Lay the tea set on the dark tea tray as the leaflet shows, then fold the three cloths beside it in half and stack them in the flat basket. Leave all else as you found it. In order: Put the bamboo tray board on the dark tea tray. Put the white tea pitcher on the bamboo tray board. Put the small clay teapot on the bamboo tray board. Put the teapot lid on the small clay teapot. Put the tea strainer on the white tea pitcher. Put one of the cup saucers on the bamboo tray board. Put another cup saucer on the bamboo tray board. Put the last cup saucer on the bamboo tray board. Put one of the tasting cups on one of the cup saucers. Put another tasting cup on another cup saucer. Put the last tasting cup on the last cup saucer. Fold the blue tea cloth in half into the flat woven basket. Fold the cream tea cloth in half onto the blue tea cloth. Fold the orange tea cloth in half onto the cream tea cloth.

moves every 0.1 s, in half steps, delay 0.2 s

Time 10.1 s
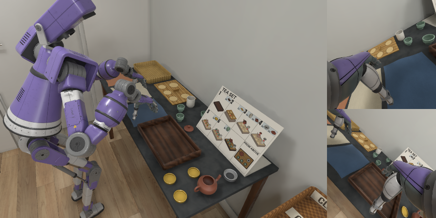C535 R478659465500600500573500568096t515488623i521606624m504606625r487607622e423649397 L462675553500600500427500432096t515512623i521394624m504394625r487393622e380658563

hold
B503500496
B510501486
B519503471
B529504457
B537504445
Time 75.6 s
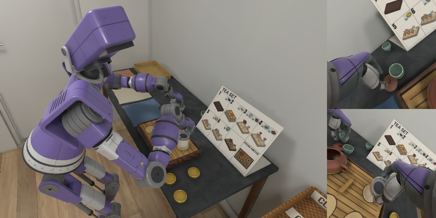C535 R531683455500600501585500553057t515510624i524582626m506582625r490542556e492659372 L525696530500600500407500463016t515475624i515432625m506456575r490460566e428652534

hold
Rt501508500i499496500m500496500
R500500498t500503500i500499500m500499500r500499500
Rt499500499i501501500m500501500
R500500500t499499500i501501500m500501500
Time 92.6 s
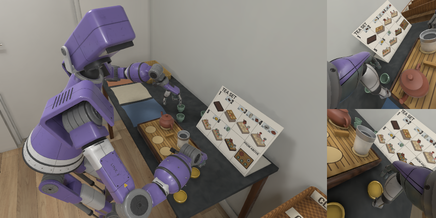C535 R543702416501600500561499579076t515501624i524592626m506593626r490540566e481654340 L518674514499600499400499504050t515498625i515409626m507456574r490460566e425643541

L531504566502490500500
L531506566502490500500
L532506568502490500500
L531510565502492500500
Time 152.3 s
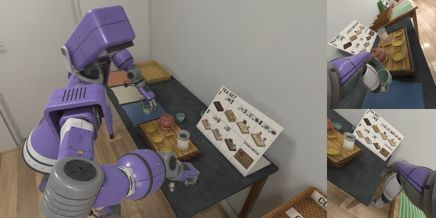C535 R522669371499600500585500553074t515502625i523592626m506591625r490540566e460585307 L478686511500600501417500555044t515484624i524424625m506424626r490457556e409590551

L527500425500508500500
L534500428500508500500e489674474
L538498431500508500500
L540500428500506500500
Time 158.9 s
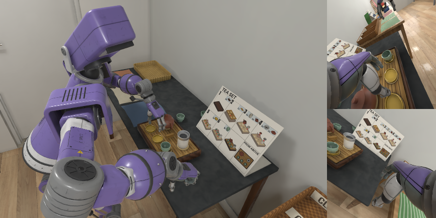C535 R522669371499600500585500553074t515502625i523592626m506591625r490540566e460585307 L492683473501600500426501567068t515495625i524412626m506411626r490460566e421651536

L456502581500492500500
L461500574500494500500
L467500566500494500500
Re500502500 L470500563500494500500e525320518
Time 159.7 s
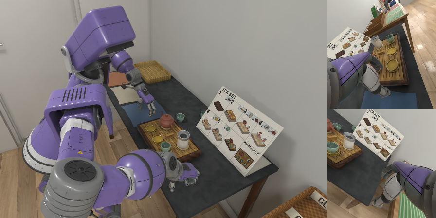C535 R522669371499600500585500553074t515502625i523592626m506591625r490540566e460585307 L477684506500600500419500559069t515495625i524412626m506411626r490460566e409592551

L543502557500486500500
L562502549500486500500
L563500536500488500500e483590513
L548502527500490500500e459624502
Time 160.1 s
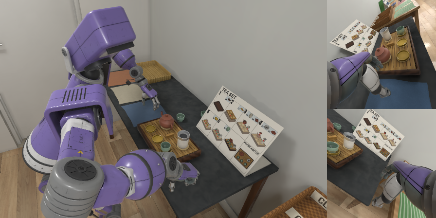C535 R522669371499600500585500553074t515502625i523592626m506591625r490540566e460585307 L484684519500600500414500551069t515495625i524412626m506411626r490460566e411587551

L536502522502492500500e451652487
L533502517502494500500e479626483
L534502514502494500500e504584484
L550502520500492500500
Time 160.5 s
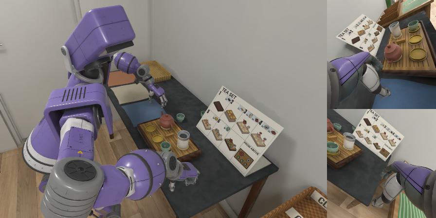C535 R522669371499600500585500553074t515502625i523592626m506591625r490540566e460585307 L494685525500600500411500545069t515495625i524412626m506411626r490460566e404612551

L569502528500488500500
L581504527500486500500
L586506522502486500500
L585510501501488498500
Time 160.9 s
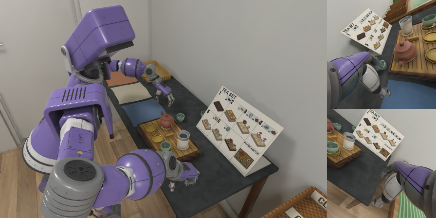C535 R522669371499600500585500553074t515502625i523592626m506591625r490540566e460585307 L507685530500600500408500538069t515495625i524412626m506411626r490460566e410631547

L581516478501492498500
L570520458
L559524448502498500500
L541532457
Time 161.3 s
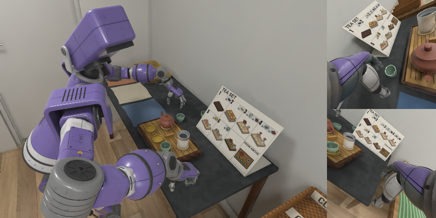C535 R522669371499600500585501553074t515502625i523592626m506591625r490540566e460585307 L525688528500600500405500532069t515495625i524412626m506411626r490460566e427643541

L521540476
L506536492
L501528498
L500518500
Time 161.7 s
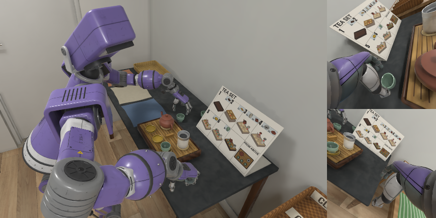C535 R522669371499600500585500553074t515502625i523592626m506591625r490540566e460585307 L532695521499600500405499531069t515495625i524412626m506411626r490460566e436649535

hold
hold
hold
L500508500
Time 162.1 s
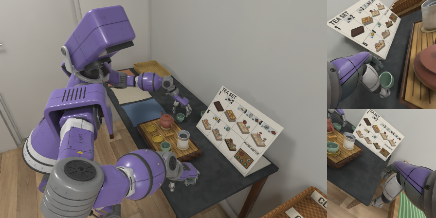C535 R522669371499600500585500553074t515502625i523592626m506591625r490540566e460585307 L532698520500600500405500531069t515495625i524412626m506411626r490460566e436650533

L500518500
L500524500
L500522500
L500516500
L500512500
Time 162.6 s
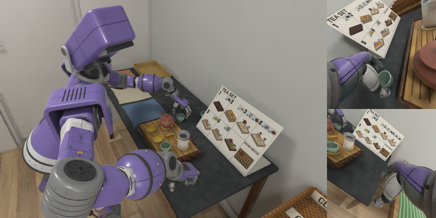C535 R522669371499600500585500553074t515502625i523592626m506591625r490540566e460585307 L532701521500600500405500531069t515495625i524412626m506411626r490460566e436651533

hold
hold
hold
Lt500496500i500504500m500505500
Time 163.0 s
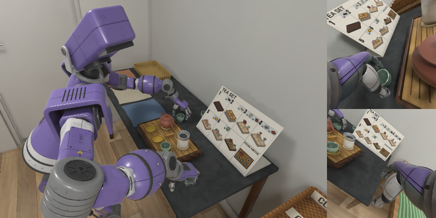C535 R522669371499600500585500553074t515502625i523592626m506591625r490540566e460585307 L532704520500600500405500531069t515495625i524412626m506411626r490460566e436652532

hold
Lt500496500m500505500
Lt500496500i500504500m500505500
Lt500496500i500504500m500505500
Lt500496500i500504500m500505500
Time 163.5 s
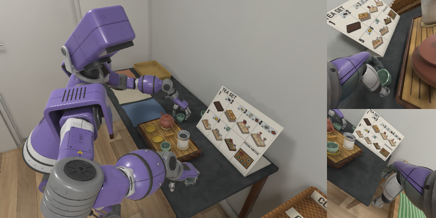C535 R522669371499600500585500553074t515502625i523592626m506591625r490540566e460585307 L532704520500600500405500531060t515491625i524416626m506416626r490460566e436652532

Lt500496500i500505500m500506500
Lt500496500i500505500m500506500
Lt500496500i500505500m500506500
Lt500501500i500506500m500501500
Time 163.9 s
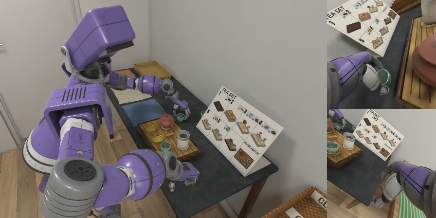C535 R522669371499600500585500553074t515502625i523592626m506591625r490540566e460585307 L532704520500600500405500531050t515487625i524421626m506423626r490460566e436652532

Li500506500m500500499
Lt500498500i500501500m500503499
Lt500491499i499501499m500505499r500500499
Lt501486499i499503499m500506499r500500497
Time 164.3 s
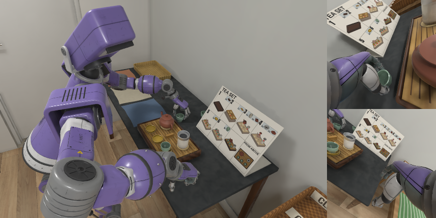C535 R522669371499600500585500553074t515502625i523592626m506591625r490540566e460585307 L532704520500600500405500531048t515488625i524426626m506425625r490460566e436652532

Lt501486498i499505499m500506498
Li500506499m500507498r500500497
Lm500508498r500500497
hold
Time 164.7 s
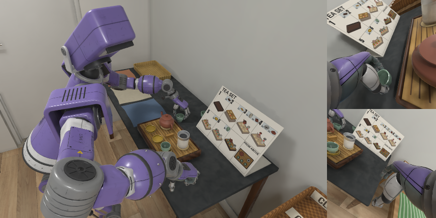C535 R522669371499600500585500553074t515502625i523592626m506591625r490540566e460585307 L532704520500600500405500531045t516485624i524425625m506426625r490460563e436652532

Lr500500497
L500496500
L500486500r500499497
L500472500498500499500
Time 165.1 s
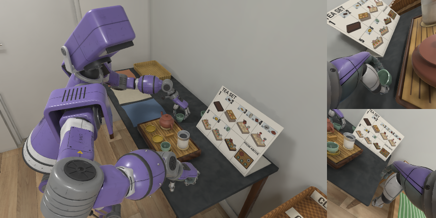C535 R522669371499600500585500553074t515502625i523592626m506591625r490540566e460585307 L532704520500600500405500531045t516486624i524426625m506426625r490460559e436652532

L500460502
L497448503r500499498
L494436508
L482438519500502500500
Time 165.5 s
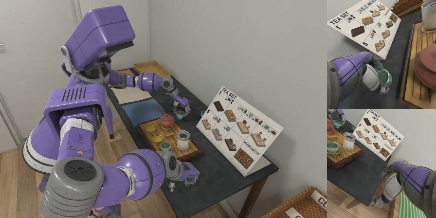C535 R522669371499600500585500553074t515502625i523592626m506591625r490540566e460585307 L532697521501600499405501531045t516486624i524426625m506426625r490459557e436650533

L464452536500504500500
L451474549500506500500
L446490555498508500500
L438498550499510502500
